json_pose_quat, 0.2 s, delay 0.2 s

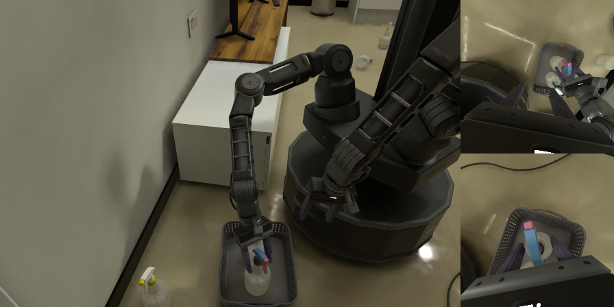R 550 59 152, 3 34 -94, 100 -9 0, 63. L 414 129 360, 1 -22 -98, 80 -59 14, 62. Camera 927 495 1072, -42 -65 -64, -83 55 -2
{"right": {"position": [0.550, 0.059, 0.152], "rotation": [0.118, -0.726, -0.666, -0.128], "gripper": 0.063}, "left": {"position": [0.414, 0.129, 0.360], "rotation": [0.099, 0.889, 0.444, -0.047], "gripper": 0.062}}

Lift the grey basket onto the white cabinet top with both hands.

{"right": {"position": [0.549, 0.058, 0.159], "gripper": 0.066}, "left": {"position": [0.414, 0.129, 0.355]}}
